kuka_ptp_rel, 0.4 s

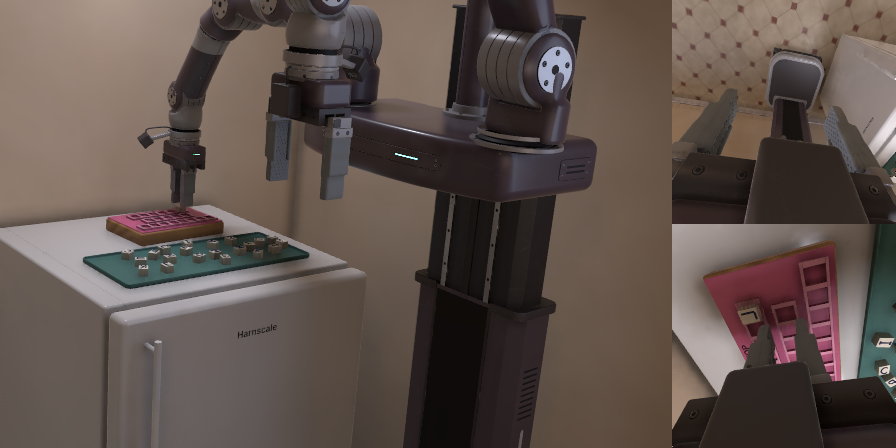R joints 92 72 13 59 -1 35 88, 43 -693 71, -1 -1 -100, -1 100 -1, 25. L joints -9 20 5 120 0 35 9, 391 134 321, 0 0 -100, 0 -100 0, 94. Torso joints 892. Base. Camera 1075 960 554, -65 -72 -26, -76 65 8

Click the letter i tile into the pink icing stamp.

R: PTP_REL {A1 -5.71, A2 -13.67, A3 11.46, A4 18.94, A5 -0.02, A6 -16.60, A7 14.00}
L: PTP_REL {A1 -0.16, A2 -0.02, A3 -0.01, A4 0.01, A5 -0.07, A6 0.02, A7 0.21}
